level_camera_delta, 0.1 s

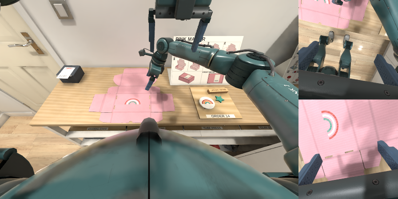R -6 424 454, -36 93 -4, 5 6 100, 110. L 69 155 307, 0 100 0, 100 0 0, 110. Base. Head 0 53. Camera 1372, 0 80 60, 100 0 0

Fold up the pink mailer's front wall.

R489499505506494495500 L500500500 B500500500 E499500
